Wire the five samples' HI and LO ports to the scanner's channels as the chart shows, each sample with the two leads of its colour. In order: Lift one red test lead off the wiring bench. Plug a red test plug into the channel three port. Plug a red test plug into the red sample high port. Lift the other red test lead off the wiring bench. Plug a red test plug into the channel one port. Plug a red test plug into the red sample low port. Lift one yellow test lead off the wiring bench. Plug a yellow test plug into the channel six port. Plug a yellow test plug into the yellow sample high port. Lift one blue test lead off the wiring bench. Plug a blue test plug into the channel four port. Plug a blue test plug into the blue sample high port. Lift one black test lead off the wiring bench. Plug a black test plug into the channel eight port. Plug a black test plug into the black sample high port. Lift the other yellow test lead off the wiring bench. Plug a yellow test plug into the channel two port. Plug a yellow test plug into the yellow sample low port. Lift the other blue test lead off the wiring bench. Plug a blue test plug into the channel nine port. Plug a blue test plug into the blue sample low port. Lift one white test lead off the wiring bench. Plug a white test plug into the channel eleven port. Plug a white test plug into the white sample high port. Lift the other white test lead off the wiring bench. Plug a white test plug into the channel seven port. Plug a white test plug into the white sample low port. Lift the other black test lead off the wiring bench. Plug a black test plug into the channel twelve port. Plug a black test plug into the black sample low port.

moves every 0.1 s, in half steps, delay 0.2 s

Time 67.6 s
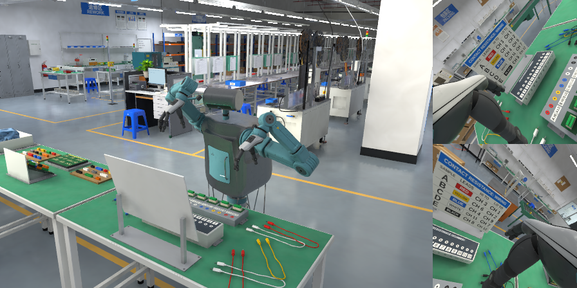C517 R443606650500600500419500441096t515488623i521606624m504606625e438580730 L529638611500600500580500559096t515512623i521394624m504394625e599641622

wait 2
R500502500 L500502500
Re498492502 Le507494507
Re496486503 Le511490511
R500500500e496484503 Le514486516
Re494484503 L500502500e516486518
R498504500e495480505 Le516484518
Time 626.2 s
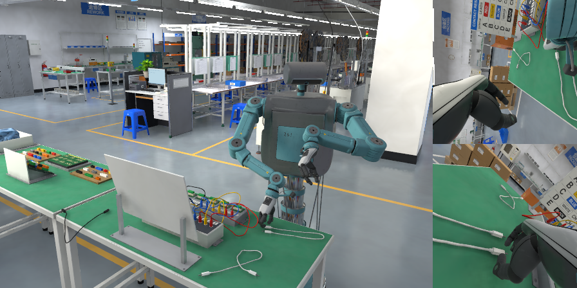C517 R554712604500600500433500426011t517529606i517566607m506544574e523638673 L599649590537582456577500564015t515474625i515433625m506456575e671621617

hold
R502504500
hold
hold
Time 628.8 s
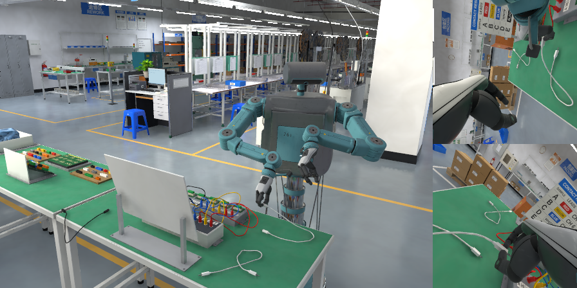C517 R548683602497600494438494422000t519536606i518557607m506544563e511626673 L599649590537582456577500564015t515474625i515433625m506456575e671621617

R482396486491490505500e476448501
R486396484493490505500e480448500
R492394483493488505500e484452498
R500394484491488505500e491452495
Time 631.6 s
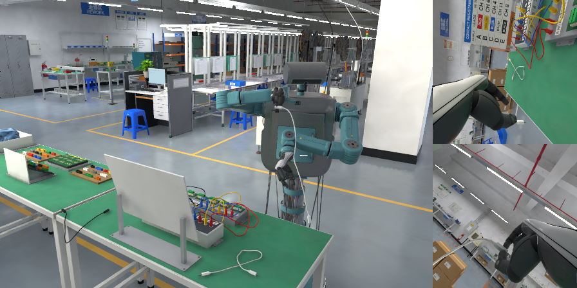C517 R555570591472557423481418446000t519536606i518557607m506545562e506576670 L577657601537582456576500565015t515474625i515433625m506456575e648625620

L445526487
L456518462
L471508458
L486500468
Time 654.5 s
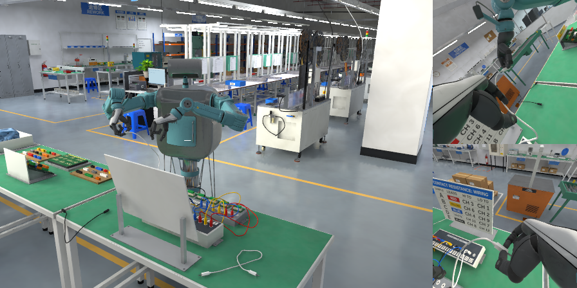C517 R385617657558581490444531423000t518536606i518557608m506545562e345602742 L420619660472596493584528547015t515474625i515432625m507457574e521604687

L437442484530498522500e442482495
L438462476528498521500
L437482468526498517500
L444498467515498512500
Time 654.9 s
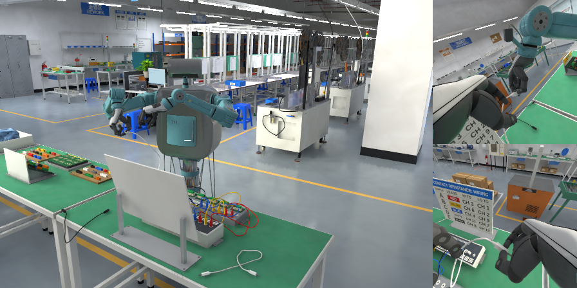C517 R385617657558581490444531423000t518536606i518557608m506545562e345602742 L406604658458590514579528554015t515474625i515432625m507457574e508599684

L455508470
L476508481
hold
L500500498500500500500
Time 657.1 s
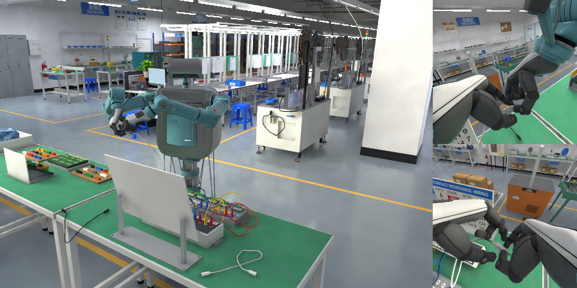C517 R385617657558581490444531423000t518536606i518557608m506545562e345602742 L388612654455584531572514568015t515474625i515432625m507457574e488600686

Lt500495500i500505500
Lt500495500i500505500
Lt500495500i501506500
Lt500499500i501507500
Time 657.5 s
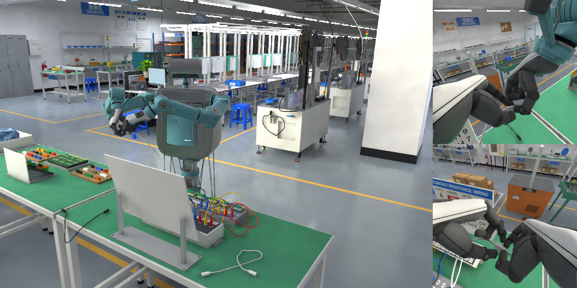C517 R385617657558581490444531423000t518536606i518557608m506545562e345602742 L388612654454584531572515568007t515468625i515436626m507457574e488600686

Li501507499
Li501508499
Lt500493498i501508498
Lt501482494i503516494m500500498
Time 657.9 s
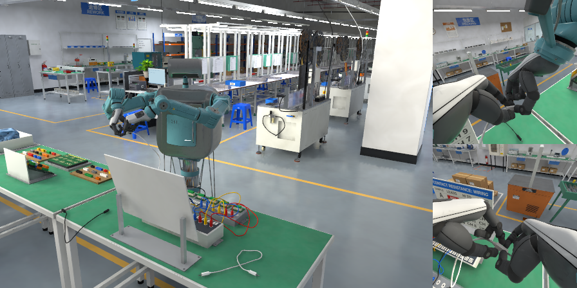C517 R385617657558581490444531423000t518536606i518557608m506545562e345602742 L388612654454584531572515568002t515466625i516441627m507457574e489600686

Lt503474490i505524489m500500497
Lt503472488i505527487m500500497
Lt502480492i504520491m500500497
Lt501487496i502513495m500500497
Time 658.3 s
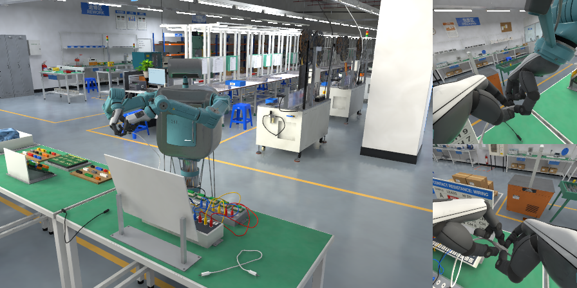C517 R385617657558581490444531423000t518536606i518557608m506545562e345602742 L388612654454584531572515568000t515464624i516443626m507457571e489600686

Lm500500497
Lm500500497
Rt500512493i503487491 Lm500500497
Rt500504498i501495498
Rt500499500i500501500 Lm500500497
Rt500499500
Rt500498500i500502499
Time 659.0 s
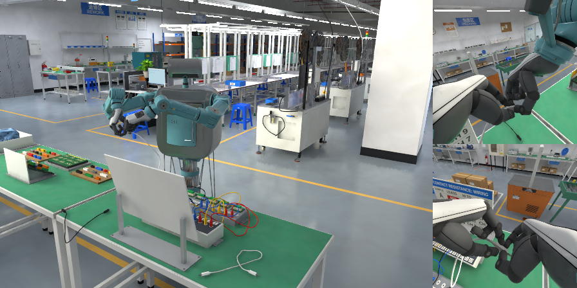C517 R385617657558581490444531423000t518536606i518558608m506545562e345602742 L388612654454584531572515568000t515464625i516443626m507457566e489600686

Rt500497501i500503499 Lm500499499
Rt499494500i499507500m500500502
Ri499507500m500499506 Lt502485495i503517494
Ri499506500m500499508 Lt502486496i503515495m500499499
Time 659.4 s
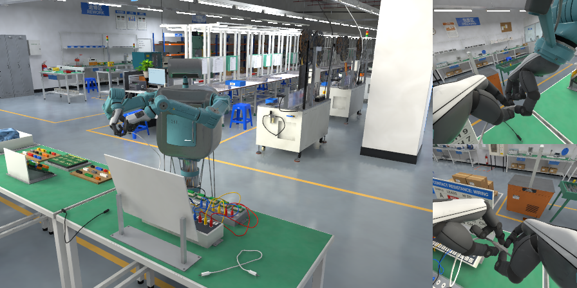C517 R385617657558581490444531423003t518534606i518559607m506545562e345602742 L388612654454584531572515568000t515464625i516443626m507456564e489600686

Ri500502500m500499507 Lt501487496i502514495
Ri500499500m500500506 Li502514495
R496492502
R488484503
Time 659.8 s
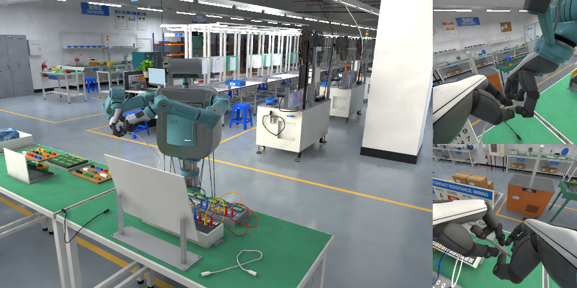C517 R385617657558581490444531423011t517529606i517567607m506543571e345602742 L388612654455584531572514568000t515464625i516443626m507455563e488600686

R479472504
R473464507 L502500500498500498500
R472468511500498502500m500500501 L506502499491502493500
R475482519498494504500 L517508496483504488500
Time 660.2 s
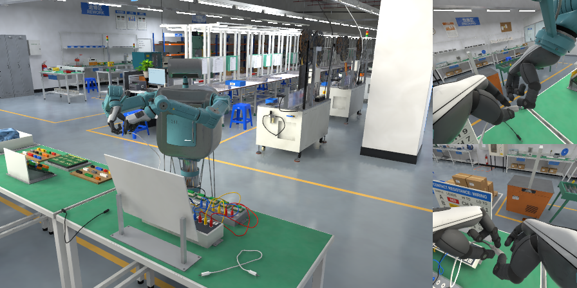C517 R383614657558581490444531423010t517529606i517565607m506543574e344601742 L388612654454584531572514568000t515464625i516443626m507455563e488600686

R482494532495490505500 L538518488476508483500
R487502543495486507500e466506534 L561528481472508479500e547494492
R490510549495484509500 L579538479474508479500e563500492
R493518554495484509500 L587546478476508481500t502485495i503515494
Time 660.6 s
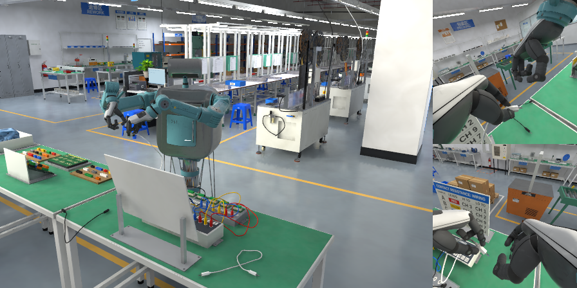C517 R378609663556582491447527420010t517529606i517565607m506543574e340599745 L394615652464591520576516563000t515464625i516443626m507455563e491599686

R495524554495484507500 L589552479478508481500t502483494i503518493
R496528550495484507500 L589552479478508483500t503480493i504520492
R497528544495484507500 L589556483480506483500t502487495i502513495
R498528536495484507500 L589558485480506483500t502486495i499515494
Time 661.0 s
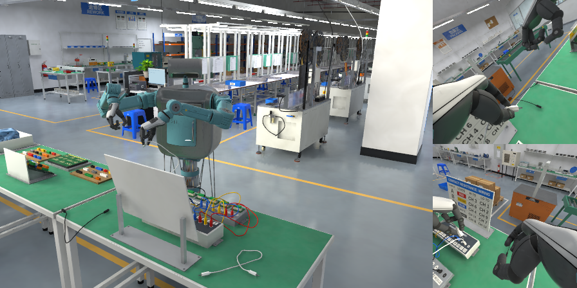C517 R376613672552585493454521414010t517529606i517565607m506543574e333603754 L410624648476597507581516556000t515464625i516443626m507455563e505601684

R499520522497486508500 L586560486480506483500t504488496
R499512510497490506500 L584564488480506483500t506486495e572516519
L584566490480506483500t504486496i502513496e568514520
R500502500500498500500 L581568494480506483500e564516524
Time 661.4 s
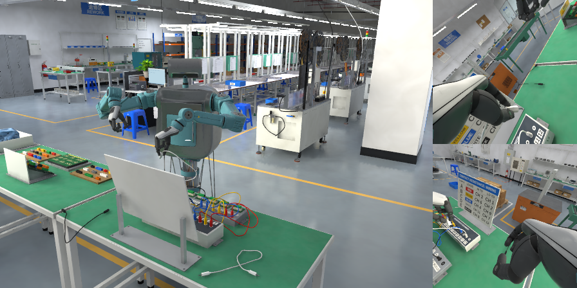C517 R375618680547588495463515408010t517529606i517565607m506543574e328607761 L431637643489599490586514550000t515465625i516443626m507455562e521606687

R500498500 L577574497480506483500
L574578501478508483500t501487496i502514495
L570582504476508481500
L563588510476508481500
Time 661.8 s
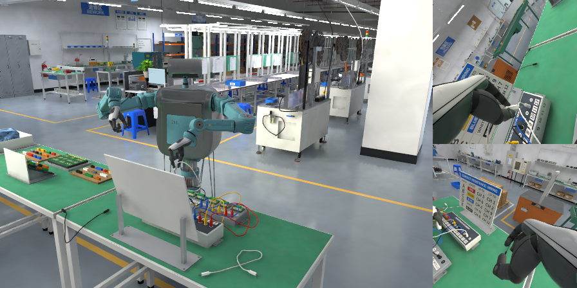C517 R375619680547588496465514408010t517529606i517565607m506543574e328607761 L449652642500597475589511544000t517464625i516443626m507455562e535610692

L553594514474508479500
L544598517472508479500
L534600518474508481500
L526600519478506483500
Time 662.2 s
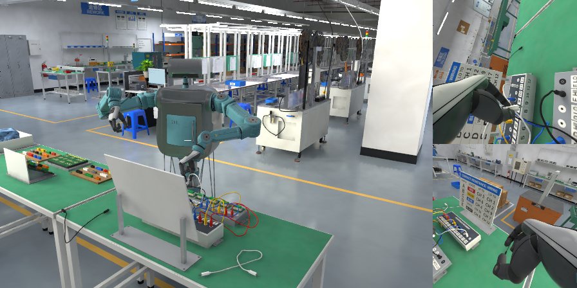C517 R375619680547588496465514408010t517529606i517565607m506543574e328607761 L462671643512590458593505537000t517464625i516443626m507455562e544616699

L514584514487504490500
L507562509e493526509
L502534504498500500500t500486496i503515495e494510501
Le496504500
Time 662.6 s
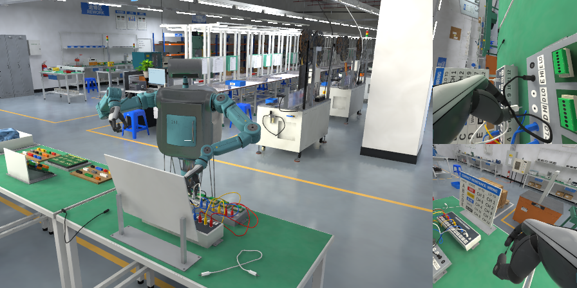C517 R375619680547588496465514408010t517529606i517565607m506543574e328607761 L467690646518582446595500533000t517464625i516443626m507455562e545626704

hold
hold
hold
hold
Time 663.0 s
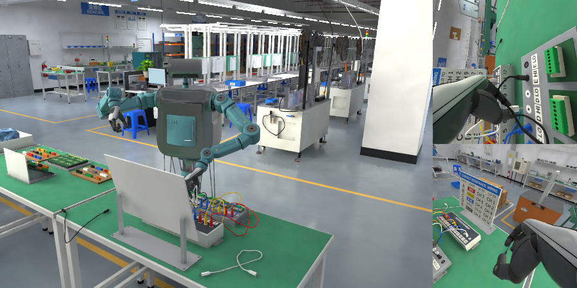C517 R375619680547588496465514408010t517529606i517565607m506543574e328607761 L467693647518582446595501533000t515464625i517443627m507455562e544627704

L500508498496500500500
L500514496492500499500
L502514498
L502508502
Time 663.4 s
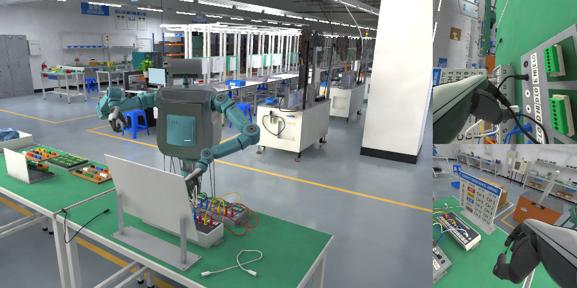C517 R375619680547588496465514408010t517529606i517565607m506543574e328607761 L467693646519581445595501533000t515464625i517443627m507455562e544628704

L503504504
L505500505
L507500505
L505500505
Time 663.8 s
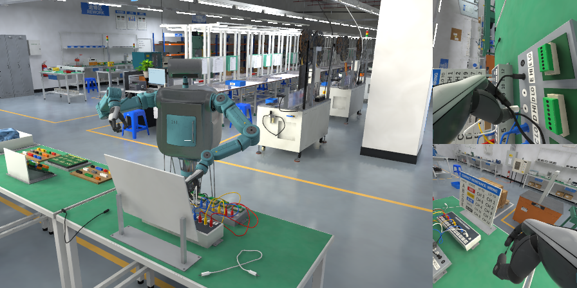C517 R375619680547588496465514408010t517529606i517565607m506543574e328607761 L468695647519580443595501533000t515464625i517443627m507455562e544629705

L503500504
hold
hold
L502502500
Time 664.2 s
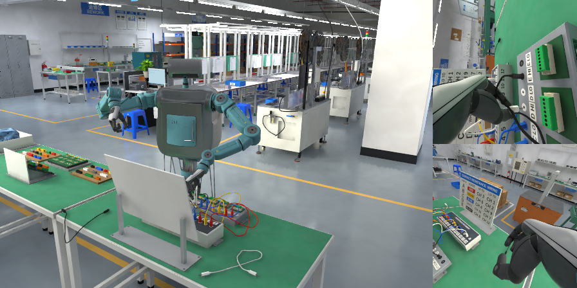C517 R375619680547588496465514408010t517529606i517565607m506543574e328607761 L468695648519580443595501533000t515464625i517443627m507455562e545629706

L502506500
L500508500
L498508500
L500510500
Lt503483494i502518493
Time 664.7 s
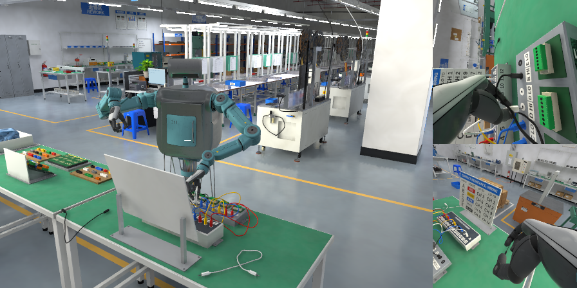C517 R375619680547588496465514408010t517529606i517565607m506543574e328607761 L469696647519580443594501533000t515464625i517443627m507455562e545629706

Lt503481493i502521492
L502508502t504478492i503523490
Lt505476490i505526488
Lt505474489i505528487
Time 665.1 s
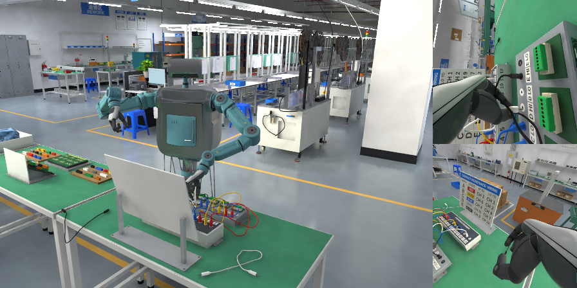C517 R375619681547588496465514408010t517529606i517565607m506543574e328607761 L468696647519580443594502533000t513463625i516443627m507455562e545630706

Lt506472488i506529486
L502504500
L502498500
L502492500
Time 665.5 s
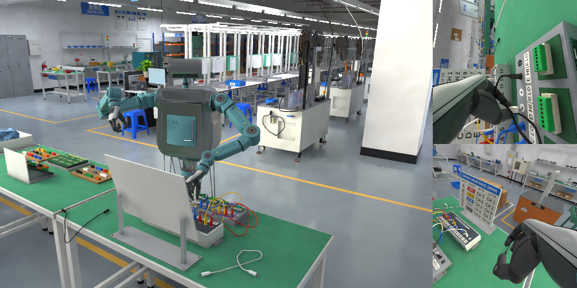C517 R375619681547588496465514408010t517529606i517565607m506543574e328607761 L468696647519580443594502533000t512463624i516443626m507455562e545630706

L502484500t505475490i505526488
L500482500t504483494i503519493
L500484500t504486496i503515495
L498490500
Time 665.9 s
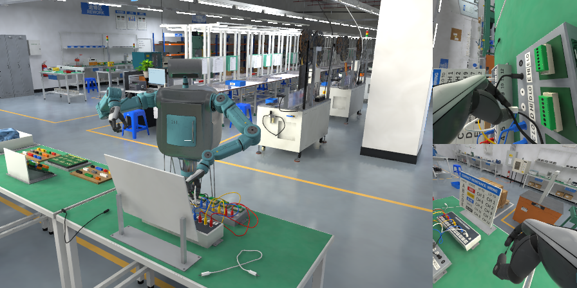C517 R375619680547588496465514408010t517529606i517565607m506543574e328607761 L469695648519580443595501533000t512463624i516443626m507455562e546629706

Li503516494
L500500500i502516494
hold
hold
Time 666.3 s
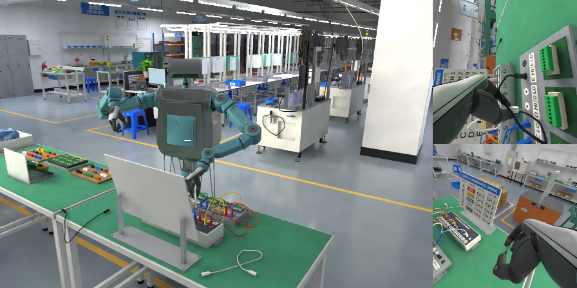C517 R375619680547588496465514408010t517529606i517565607m506543574e328607761 L469692648519580443594501533000t513464625i517443627m507455562e546628706

hold
L502504500500500504500
L502506500501500510500
L502506500500500514500
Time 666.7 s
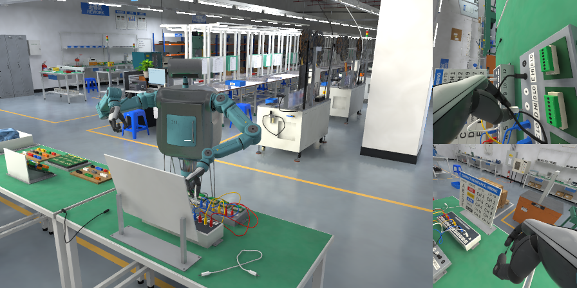C517 R375619680547588496465514408010t517529606i517565607m506543574e328607761 L469692648518580443595502533000t513464625i517443626m507455562e546628706

L502506500500500514500
L502508502501500512500
L502506500501500512500
L502506500
